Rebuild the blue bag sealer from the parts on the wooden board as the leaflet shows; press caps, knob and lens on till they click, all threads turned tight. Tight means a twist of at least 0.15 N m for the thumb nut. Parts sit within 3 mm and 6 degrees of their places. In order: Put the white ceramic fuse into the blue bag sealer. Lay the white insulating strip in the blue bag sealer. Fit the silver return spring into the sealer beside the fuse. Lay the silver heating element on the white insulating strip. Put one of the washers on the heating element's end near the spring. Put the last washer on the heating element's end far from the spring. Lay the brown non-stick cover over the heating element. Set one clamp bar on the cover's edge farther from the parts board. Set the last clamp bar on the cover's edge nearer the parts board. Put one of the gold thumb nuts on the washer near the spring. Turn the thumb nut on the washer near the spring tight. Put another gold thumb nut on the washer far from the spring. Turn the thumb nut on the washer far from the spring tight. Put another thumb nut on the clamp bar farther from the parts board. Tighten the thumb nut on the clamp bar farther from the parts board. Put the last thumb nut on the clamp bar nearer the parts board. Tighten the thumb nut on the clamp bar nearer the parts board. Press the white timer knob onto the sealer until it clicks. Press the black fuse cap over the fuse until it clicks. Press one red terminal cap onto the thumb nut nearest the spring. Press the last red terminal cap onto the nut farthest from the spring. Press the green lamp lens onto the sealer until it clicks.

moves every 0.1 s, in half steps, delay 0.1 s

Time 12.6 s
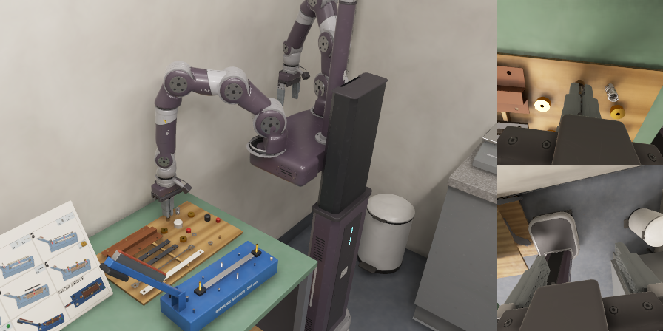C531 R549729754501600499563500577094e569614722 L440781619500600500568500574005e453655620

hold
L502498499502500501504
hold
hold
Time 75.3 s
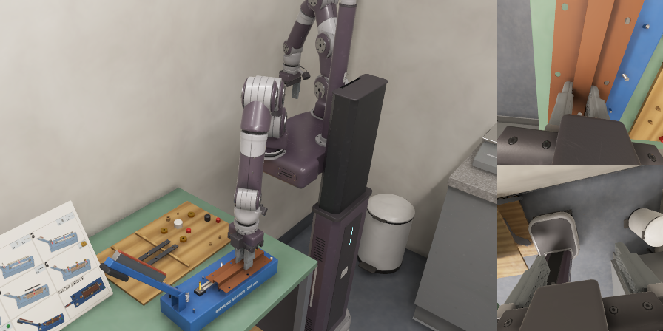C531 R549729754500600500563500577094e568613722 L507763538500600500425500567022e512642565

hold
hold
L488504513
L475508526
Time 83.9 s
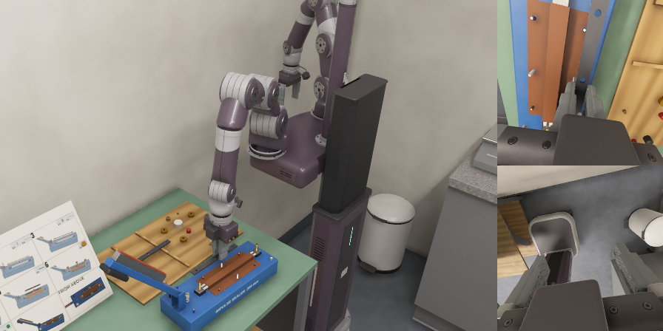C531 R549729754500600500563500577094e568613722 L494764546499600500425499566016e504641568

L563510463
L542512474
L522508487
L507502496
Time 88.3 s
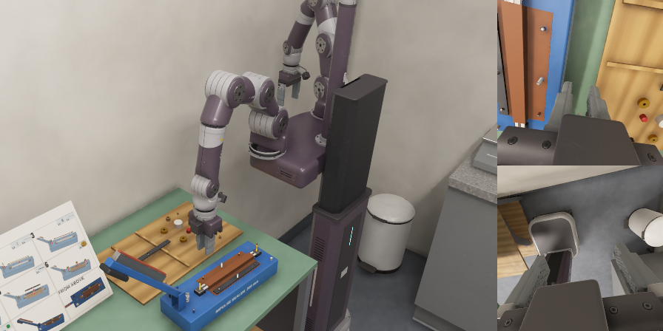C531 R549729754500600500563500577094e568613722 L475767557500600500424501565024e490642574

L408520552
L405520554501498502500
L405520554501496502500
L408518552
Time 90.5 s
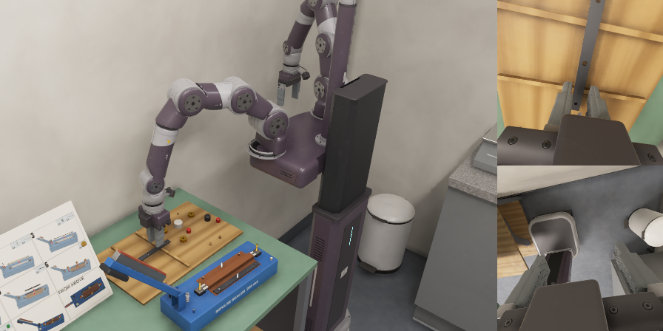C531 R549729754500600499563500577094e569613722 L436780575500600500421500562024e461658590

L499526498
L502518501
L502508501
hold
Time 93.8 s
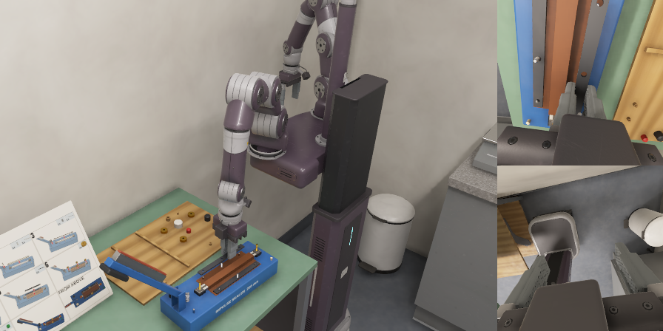C531 R549729754500600500563500577094e569613722 L496767552500600500426500567016e502642570

hold
hold
L501502502
L501508502
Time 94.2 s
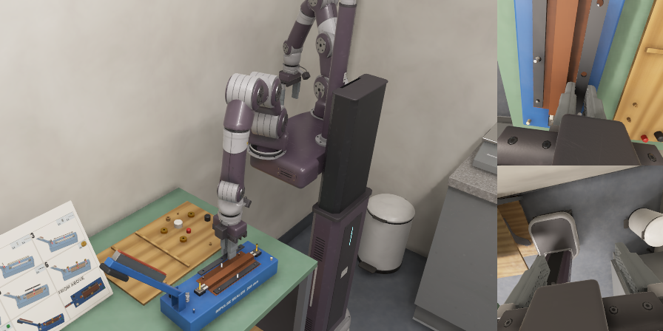C531 R549729754500600500563500577094e568613722 L496767552500600500426500567016e502642569

L501510502
L500508500
L500506500
L500506500
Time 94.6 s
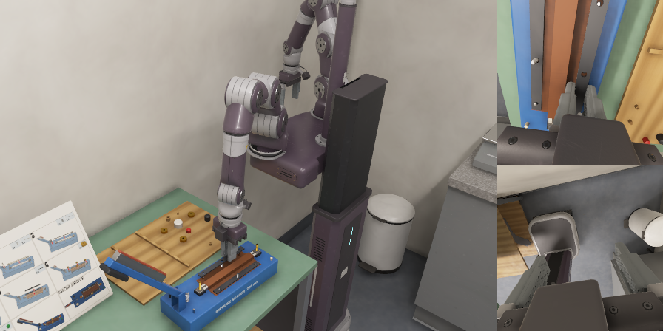C531 R549729754500600500563500577094e569613722 L496769552500600500426500567016e502644568

L501506502
L501504502
hold
hold
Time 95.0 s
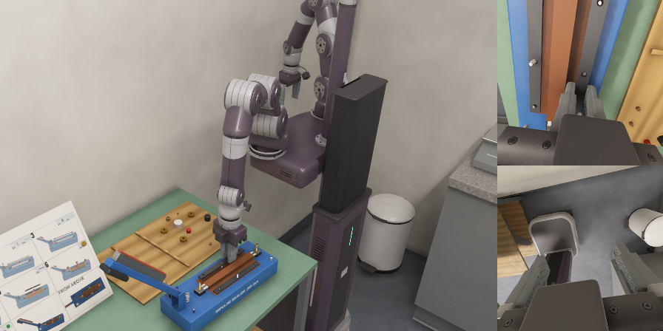C531 R549729754500600500563500577094e569613722 L496770552500600500426500567016e502645568

hold
L500510500
L500520500
L499516502
hold
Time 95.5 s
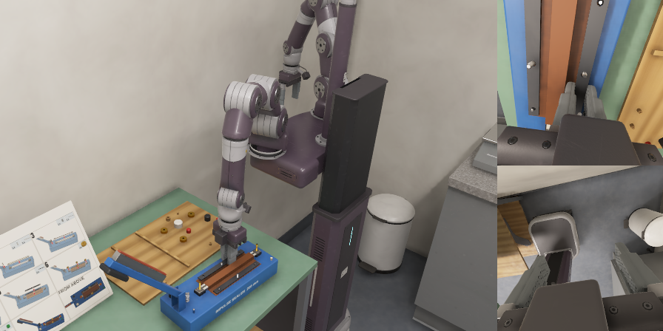C531 R549729754500600499563500577094e568613722 L496773552500600500426500567016e501647566

hold
hold
hold
L502498501500500500504
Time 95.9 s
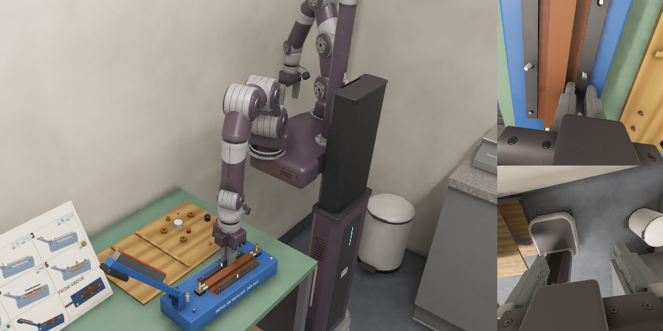C531 R549729754500600500563500577094e568613722 L496773552500600500426500567016e501648566

hold
L499494502
L497478503
L491462502
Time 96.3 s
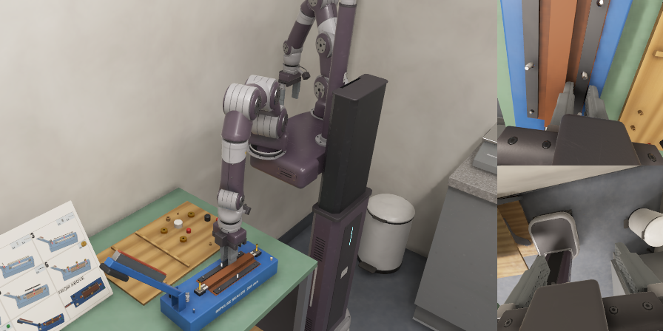C531 R549729754500600500563500577094e568613722 L496773552500600500426500567020e501648566

L469458500
L441464497500500500513
L414478496498500501500
L398490494497500503500
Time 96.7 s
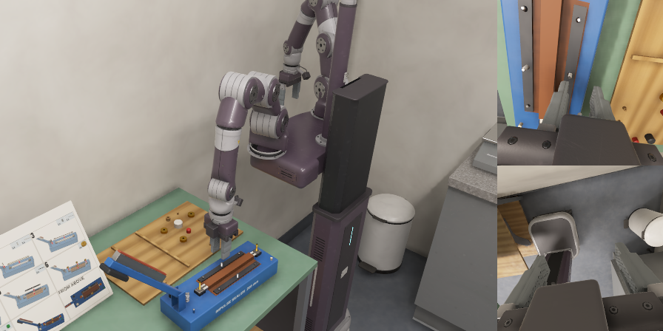C531 R550729754500600500563500577094e569613722 L484765551500600499426500567033e495641572

L391502496497500505500
L391510496494500507500
L393514499492500508500
L392514501492500508500
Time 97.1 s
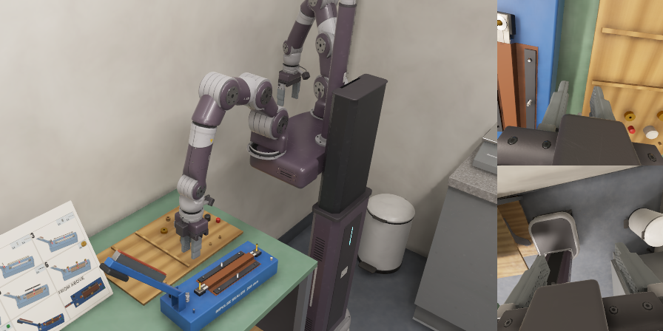C531 R549729754500600500563500577094e569613722 L465766550497600496426501567033e486644575

L390514502491500510500
L389516504489500512500
L391516507488502513500
L391514507488502513500
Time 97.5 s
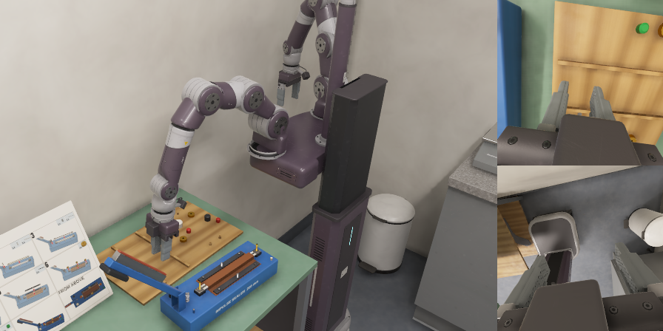C531 R549729754500600500563500577094e569613722 L442769551491599489426501567033e474651580

L391514507486500513500
L391516507486500513500
L393514505488500513500
L401512505488500513500
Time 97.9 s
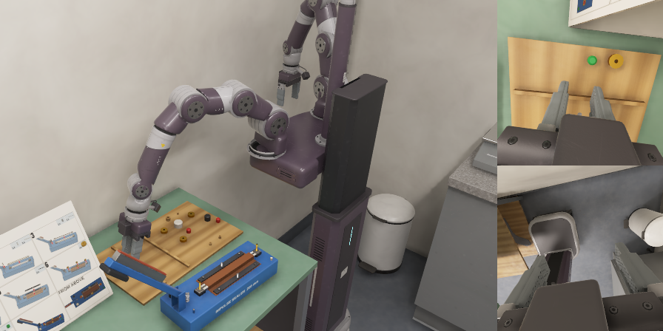C531 R549729754500600499563500577094e569613722 L419773552484597481426501567033e464659585

L422510505489500512500
L450506503492500508500
L475502502
L492500500
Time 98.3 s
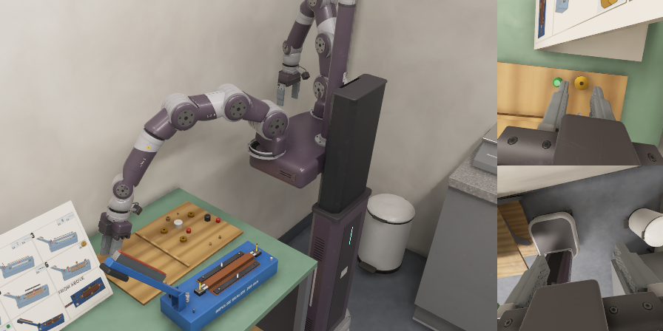C531 R549729754501600499563500577094e569613722 L404775553478594475426501567033e458667590

hold
hold
L499512496
L494528490
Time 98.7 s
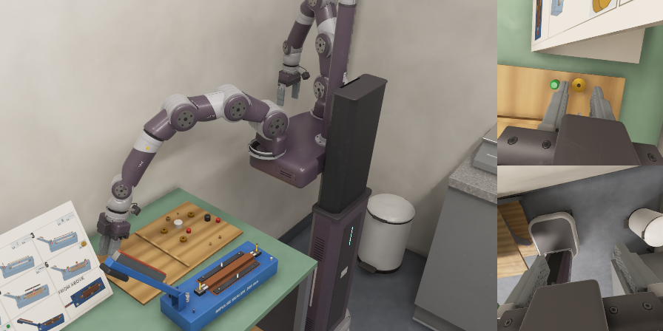C531 R549729754501600499563500577094e568613722 L403775553477594474426500567033e457668590

L494536490
L497534495
L501526498
L502516501
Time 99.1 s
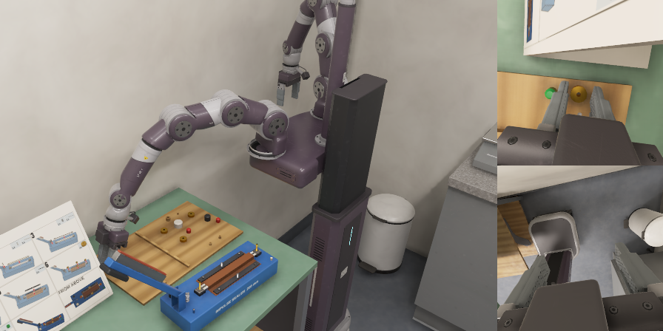C531 R549729754501600500563500577094e569613722 L402783551478594475426500567033e456676588

L502506501
hold
hold
L502498501499500502495
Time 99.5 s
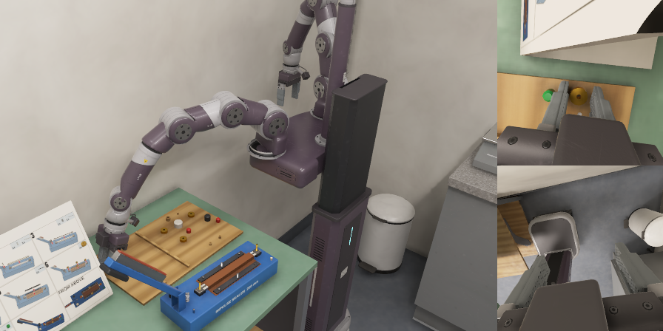C531 R549729754501600499563500577094e569613722 L402785551477594474426500567033e455678588

hold
L502498501500500500495
hold
L502496501500500500495
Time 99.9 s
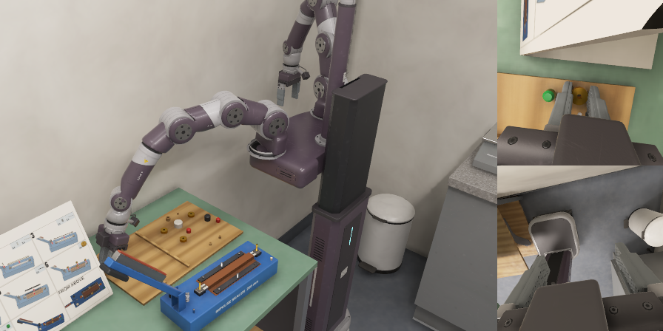C531 R549729754501600499563500577094e569613722 L402785551477594474426500567023e455678588

hold
hold
hold
L511476499500502500500
L522456495502504501500
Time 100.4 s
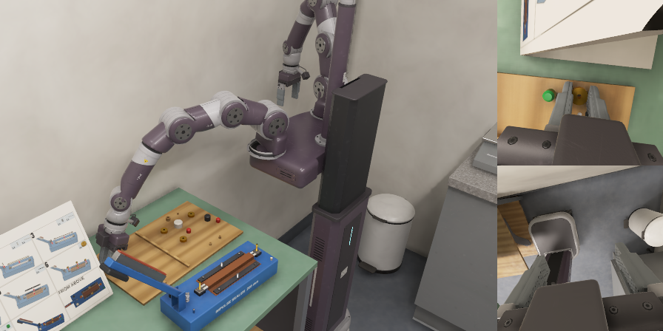C531 R549729754501600499563500577094e569613722 L402784551477594474426500567022e456678588

L547444487502508499500
L573444476503514495500
L587450461505516495500
L590460447505518495500
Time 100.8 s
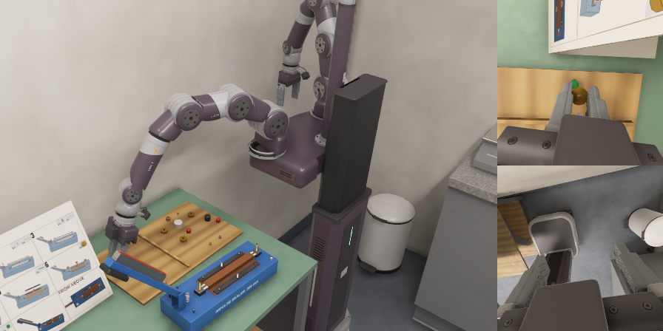C531 R549729754501600499563500577094e568613722 L413773547476595478431500573022e461666585

L591466443503518495500
L593468444503518497500
L596468449502516499500
L599468452501514498500
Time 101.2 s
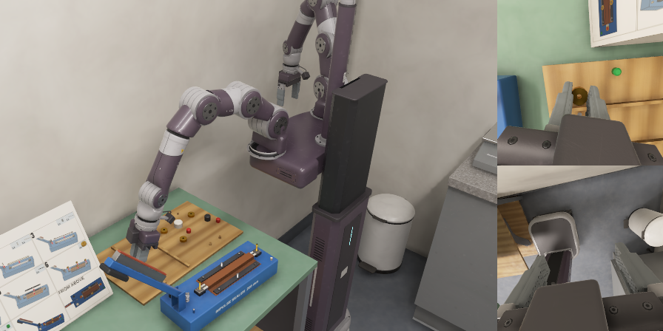C531 R549729754501600500563500577094e568613722 L432767535476596483441500581022e472656576

Re500502500 L600470456500510500500e564468469
L601470460499508502500
L603472463498504501500
L604474465497500503500
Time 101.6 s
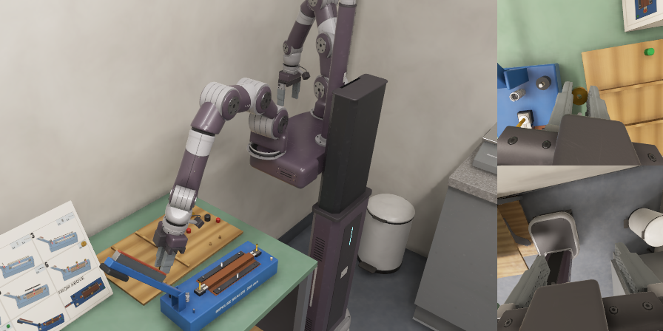C531 R549729754501600500563500577094e569614722 L452760526474595484447499585022e486649570

L599478470497498503500
L591486474497498503500
L571498481
L549508486498500501500
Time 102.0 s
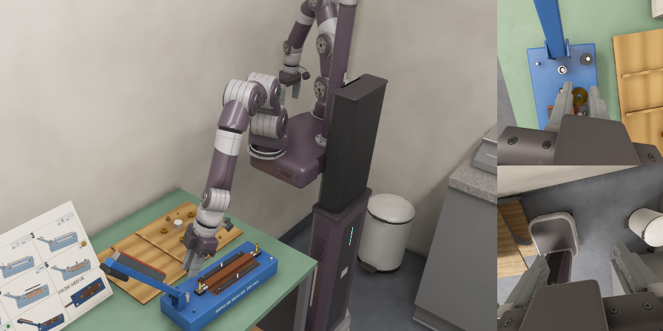C531 R550729754500600500563500577094e569614722 L472757520471594482446500584022e501646568

L524506494
L508502500
hold
hold
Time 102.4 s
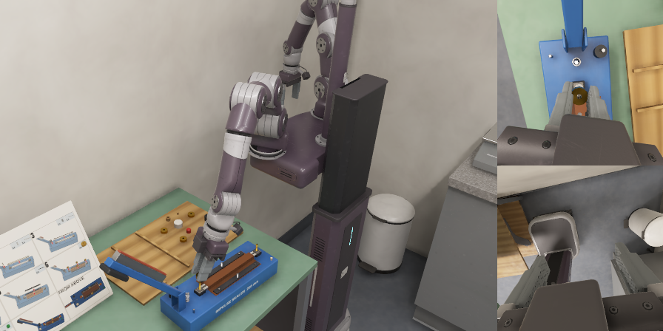C531 R549729754500600500563500577094e569614722 L476758518471594481446500584022e505647567

hold
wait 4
L499504504500498500500
L501510504
L501512502
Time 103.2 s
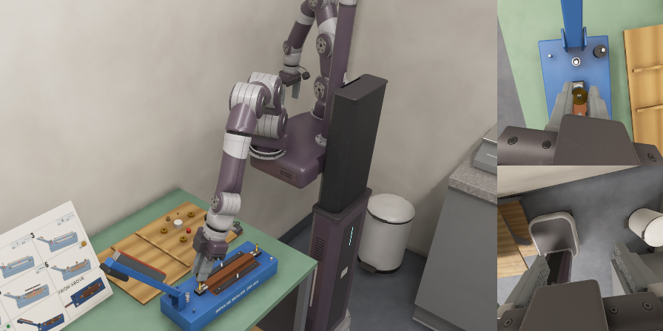C531 R549729754500600500563500577094e569614722 L476759519471594481446500584022e505648567

L502510501
L500508500
L499508502
L501508502
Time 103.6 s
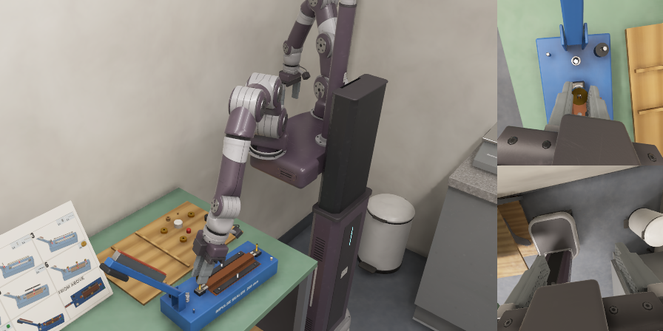C531 R549729754500600500563500577094e569614722 L476762519471594481446500584022e504650566

L501506502
hold
hold
hold
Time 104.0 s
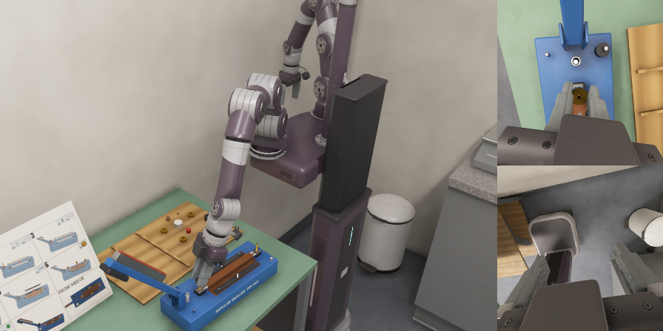C531 R549729754500600500563500577094e569614722 L476763519471594481446500584022e504651566

L501508502
L501516502
L501520502
L501516502500500500510
L501510502500500500509
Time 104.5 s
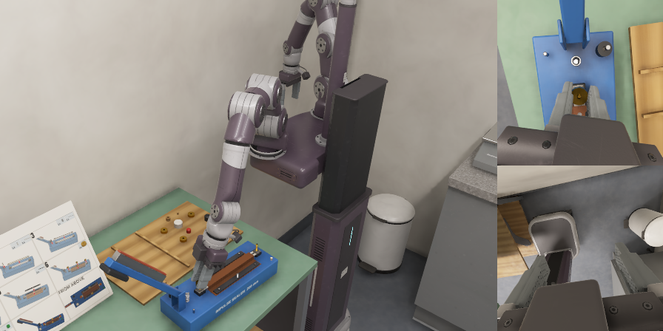C531 R549729754500600500563500577094e569614722 L476767519471594481446500584022e504654565

hold
hold
L499498502501500498500
L501500502507500489500
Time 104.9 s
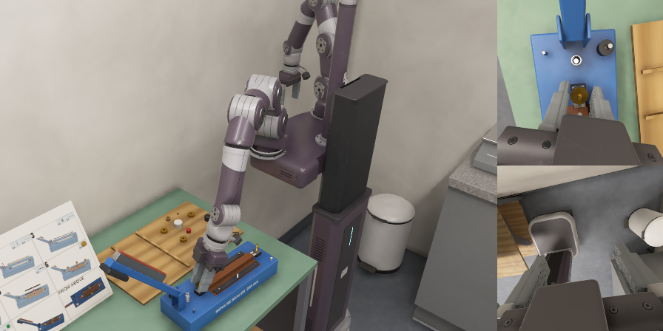C531 R549729754500600500563500577094e569614722 L476768519471594481446500584031e504654565

L503502503514500479500
L503504503517500473500
L503504503518500472500
L507504504518500472500
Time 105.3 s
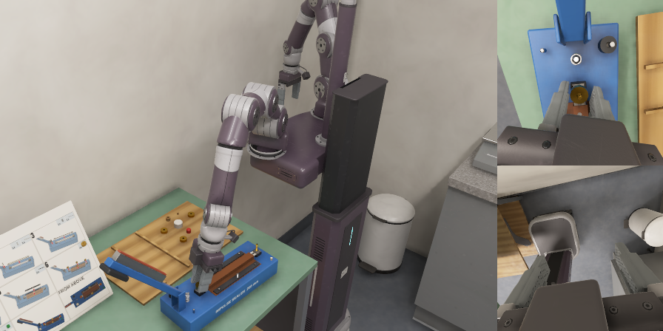C531 R549729754500600500563500577094e569614722 L476768519485598491446499584031e498654560

L508502502515492473500
L506500502510456484500
L502498501503416495500
L501496502501394498500
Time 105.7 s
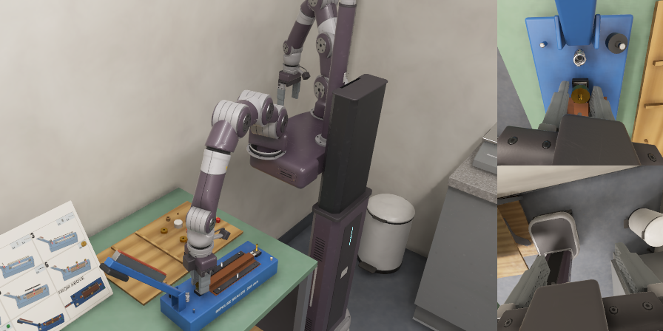C531 R549729754500600500563500577094e569614722 L477769519500600500430500571031e494657559

L501498502500390500500
L501498502498392499500
L502498501498392499500
L499498502500392500500
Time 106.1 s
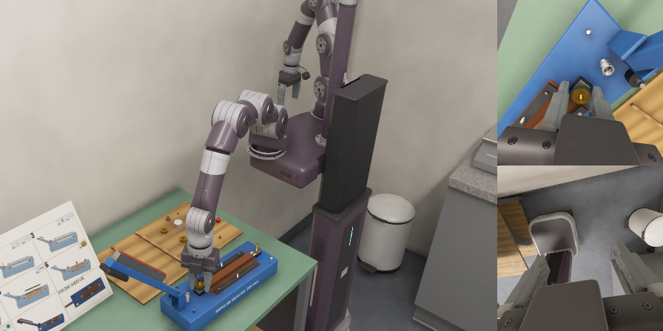C531 R549729754500600500563500577094e569614722 L477769519500600500400500501031e494657559

L499498502500390500500
L501498502498392499500
L502496501498392499500
L501496502500390500500
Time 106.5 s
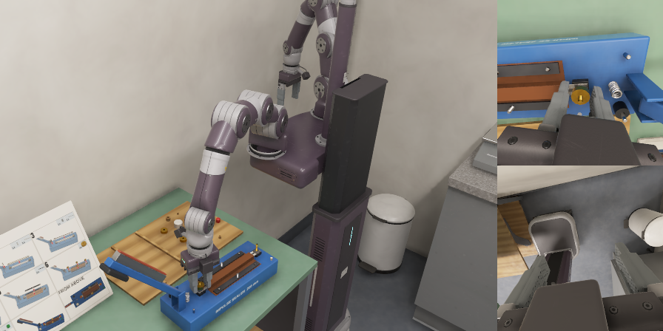C531 R549729754500600500563500577094e569614722 L477769519500600500422500438031e494657559

L501498502500390500500
L500498500498392499500
L500498500498392499500
L499498502498390499500
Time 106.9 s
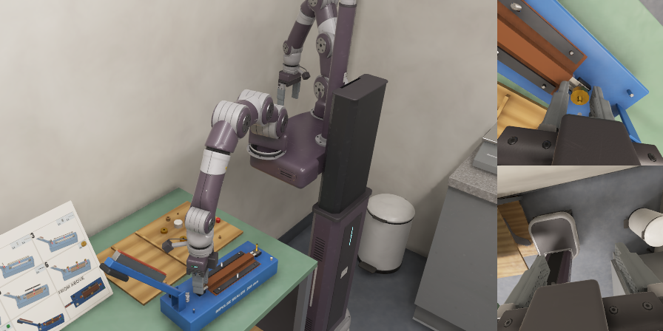C531 R549729754500600500563500577094e569614722 L477769519500600500489500401031e494657559

L501498502500400500500
L501498502500436500500
hold
hold
